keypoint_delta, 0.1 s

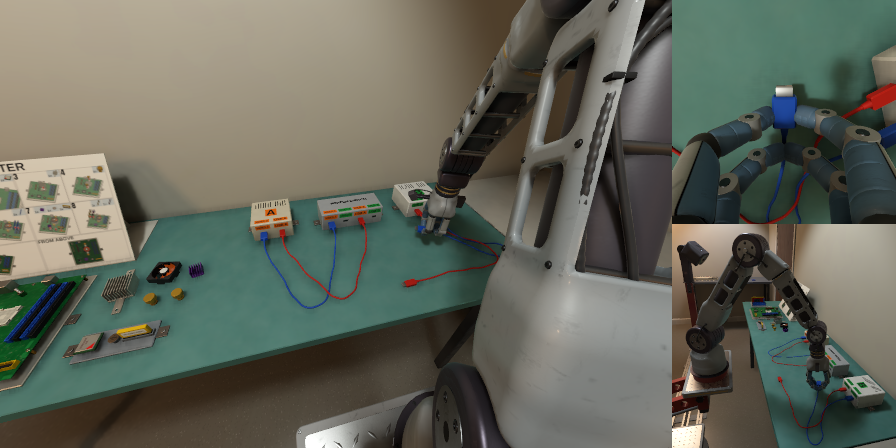R 289 463 528, 3 99 13, 20 -13 97, 14, tips 18 -14 146, 18 16 146, -18 5 142, -18 -5 142. Base. Head -13 40. Camera 514, 0 64 77, 100 0 0

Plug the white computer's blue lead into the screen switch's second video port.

R479493495504497523500499495t500535477i500451463m500463470r500537470 B500500500 E501499
